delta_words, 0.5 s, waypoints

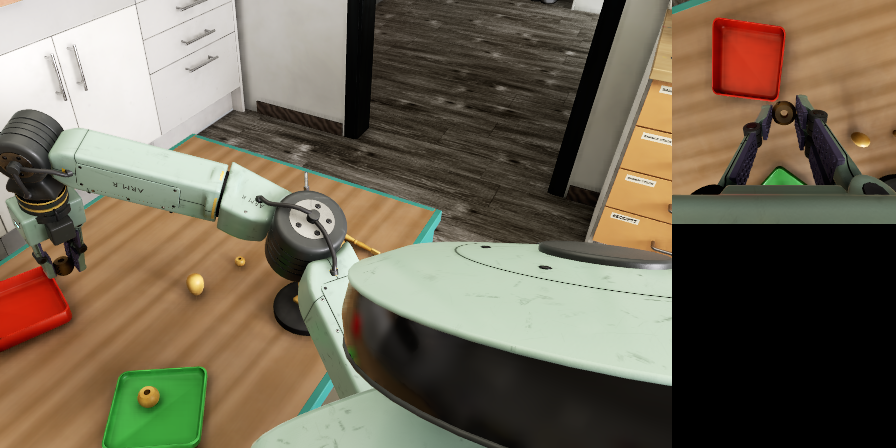R -422 606 667, -18 96 20, 72 -1 70, 29. Base. Camera 741, 1 62 78, 100 -1 0

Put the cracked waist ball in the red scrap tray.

R left 82 down 51 near 4 ccw 4 close 10 B500500500
